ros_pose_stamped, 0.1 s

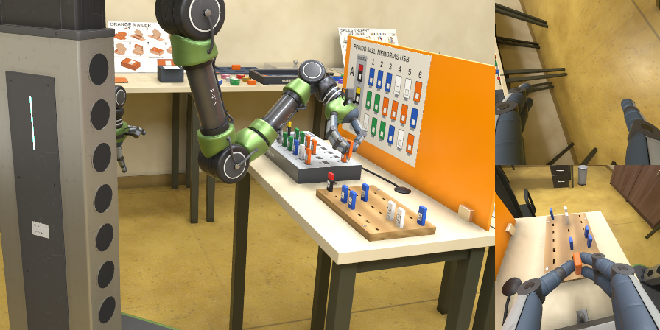R 310 -559 884, -68 -38 -62, -55 83 9, 5, tips 0 -11 145, 12 11 146, -12 11 146. L 510 221 700, 72 0 -69, -69 0 -72, 126, tips 0 75 145, 12 -74 147, -12 -74 147. Base. Camera -1029 -807 1263, 89 34 -31, 38 -93 5
right_pose: {position: {x: 0.3101, y: -0.5586, z: 0.8841}, orientation: {x: 0.280, y: -0.856, z: 0.085, w: 0.427}}
right_gripper: {position: 0.0050}
right_thumb: {thumb_x: 0.0000, thumb_y: -0.0111, thumb_z: 0.1446}
right_index: {index_x: 0.0115, index_y: 0.0105, index_z: 0.1463}
right_middle: {middle_x: -0.0115, middle_y: 0.0114, middle_z: 0.1457}
left_pose: {position: {x: 0.5098, y: 0.2207, z: 0.7002}, orientation: {x: -0.651, y: 0.650, z: -0.277, w: 0.277}}
left_gripper: {position: 0.1261}
left_thumb: {thumb_x: 0.0000, thumb_y: 0.0752, thumb_z: 0.1454}
left_index: {index_x: 0.0115, index_y: -0.0741, index_z: 0.1465}
left_middle: {middle_x: -0.0115, middle_y: -0.0741, middle_z: 0.1465}
base: {forward: 0.0000, left: 0.0000, turn_left: 0.000}

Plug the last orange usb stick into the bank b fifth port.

right_pose: {position: {x: 0.3652, y: -0.5116, z: 0.8843}, orientation: {x: 0.280, y: -0.856, z: 0.084, w: 0.427}}
right_gripper: {position: 0.0000}
right_thumb: {thumb_x: 0.0000, thumb_y: -0.0045, thumb_z: 0.1415}
right_index: {index_x: 0.0115, index_y: 0.0055, index_z: 0.1437}
right_middle: {middle_x: -0.0115, middle_y: 0.0063, middle_z: 0.1434}
left_pose: {position: {x: 0.5097, y: 0.2208, z: 0.7002}, orientation: {x: -0.651, y: 0.650, z: -0.278, w: 0.277}}
base: {forward: -0.0002, left: -0.0001, turn_left: 0.000}
